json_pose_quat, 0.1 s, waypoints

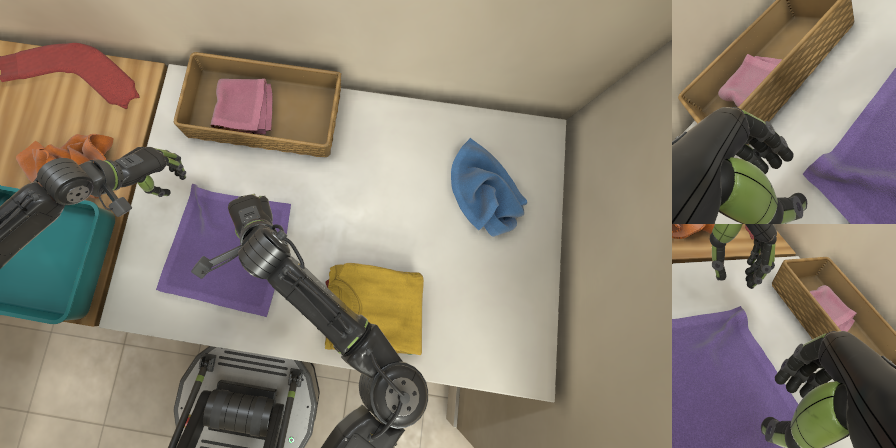R 559 -52 120, -8 11 -99, 85 52 -1, 34, tips 15 22 125, 21 72 125, 4 71 126, -13 72 122, -28 74 109. L 637 148 84, -8 -15 -98, -90 44 0, 34, tips 15 -22 125, 20 -71 126, 4 -71 125, -12 -72 121, -28 -74 109. Base. Camera 448 -264 897, 19 3 -98, 16 -99 0
{"right": {"position": [0.559, -0.052, 0.120], "rotation": [0.063, -0.489, -0.870, -0.029], "gripper": 0.034, "thumb": [0.015, 0.022, 0.125], "index": [0.021, 0.072, 0.125], "middle": [0.004, 0.071, 0.126], "ring": [-0.013, 0.072, 0.122], "little": [-0.028, 0.074, 0.109]}, "left": {"position": [0.637, 0.148, 0.084], "rotation": [0.075, 0.529, -0.844, 0.045], "gripper": 0.034, "thumb": [0.015, -0.022, 0.125], "index": [0.020, -0.071, 0.126], "middle": [0.004, -0.071, 0.125], "ring": [-0.012, -0.072, 0.121], "little": [-0.028, -0.074, 0.109]}, "base": [0.000, 0.000, 0.000]}

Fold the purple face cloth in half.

{"right": {"position": [0.571, -0.061, 0.116], "rotation": [0.061, -0.517, -0.853, -0.031], "gripper": 0.035, "thumb": [0.015, 0.023, 0.125], "middle": [0.004, 0.072, 0.126]}, "left": {"position": [0.635, 0.146, 0.082], "rotation": [0.074, 0.547, -0.832, 0.046], "thumb": [0.015, -0.022, 0.124], "index": [0.021, -0.071, 0.126], "middle": [0.004, -0.072, 0.126], "ring": [-0.012, -0.071, 0.121], "little": [-0.028, -0.073, 0.109]}}
